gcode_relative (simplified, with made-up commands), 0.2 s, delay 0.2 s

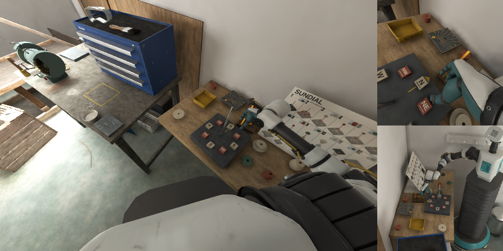R 404 -418 82, -2 38 -93, 84 -49 -21, 44, tips 15 6 125, 15 87 125, 6 43 74, -10 41 66, -22 39 60. Base. Camera 61 -24 679, 55 -14 -82, -25 -97 0

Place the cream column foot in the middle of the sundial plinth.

G91 G1 X-6.1 Y-7.0 Z0.9 A1.1 B-1.1 C-15.0 S44.3
